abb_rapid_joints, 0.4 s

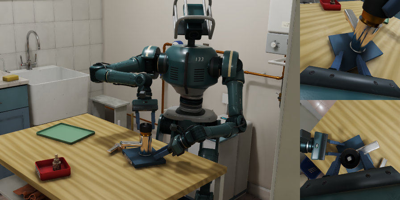R joints 84 41 -85 110 -112 74 46, 504 -106 153, 39 18 -90, 41 -91 0, 55. L joints 36 10 -35 74 -104 67 -61, 522 -44 36, 8 -84 -54, -100 -9 0, 40. Torso joints 429. Base. Camera 2095 343 753, -93 -25 -28, -27 96 2
T_ROB_R: MoveAbsJ [83.9,40.5,-85.3,109.6,-112.3,74.3,46.5], vmax, fine, tool0;
T_ROB_R: g_MoveTo 54.7;
T_ROB_L: MoveAbsJ [36.3,10.1,-35.3,73.8,-104.2,67.1,-60.9], vmax, fine, tool0;
T_ROB_L: g_MoveTo 40.5;
Set_torso [428.9];
Set_base [0.0,0.0,0.0];

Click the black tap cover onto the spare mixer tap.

T_ROB_R: MoveAbsJ [82.1,40.4,-86.2,108.8,-114.2,72.7,46.4], vmax, fine, tool0;
T_ROB_R: g_MoveTo 45.2;
T_ROB_L: MoveAbsJ [36.1,10.0,-36.4,72.2,-105.9,66.9,-61.4], vmax, fine, tool0;
Set_torso [427.9];
Set_base [0.1,0.0,0.0];
